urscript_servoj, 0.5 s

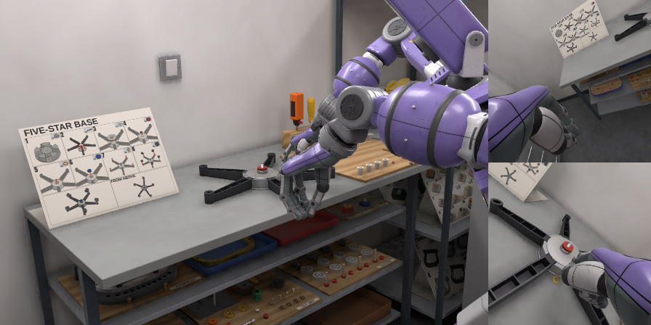R joints -11 131 8 114 -126 40 -75, 517 -370 76, 0 0 -100, 88 -48 0, 0, tips 36 81 94, 29 113 120, 5 41 69, -10 37 69. L joints 92 107 -48 133 95 -61 19, 380 338 222, 0 0 -100, -97 24 0, 0, tips 14 -41 123, 22 -50 125, 4 -50 125, -13 -51 122. Torso joints 388. Base. Camera 229 1211 582, 28 -92 -29, -96 -28 -4
servoj([-0.1858, 2.2838, 0.1397, 1.9861, -2.2077, 0.6986, -1.3045]) # right
rq_move(255) # right
set_thumb([0.036, 0.081, 0.094]) # right
set_index([0.029, 0.113, 0.120]) # right
set_middle([0.005, 0.041, 0.069]) # right
set_ring([-0.010, 0.037, 0.069]) # right
servoj([1.6124, 1.8594, -0.8369, 2.3276, 1.6568, -1.0636, 0.3329]) # left
rq_move(255) # left
set_thumb([0.014, -0.041, 0.123]) # left
set_index([0.022, -0.050, 0.125]) # left
set_middle([0.004, -0.050, 0.125]) # left
set_ring([-0.013, -0.051, 0.122]) # left
set_torso([0.388])
set_base([0.000, 0.000, 0.0000])

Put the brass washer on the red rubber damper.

servoj([-0.2316, 2.2771, 0.1603, 1.9750, -2.2460, 0.7022, -1.2752]) # right
set_thumb([0.033, 0.078, 0.094]) # right
set_index([0.029, 0.110, 0.121]) # right
set_middle([0.005, 0.041, 0.064]) # right
set_ring([-0.009, 0.038, 0.059]) # right
servoj([1.6121, 1.8585, -0.8366, 2.3272, 1.6563, -1.0642, 0.3333]) # left
set_thumb([0.015, -0.044, 0.123]) # left
set_index([0.021, -0.048, 0.125]) # left
set_middle([0.004, -0.049, 0.124]) # left
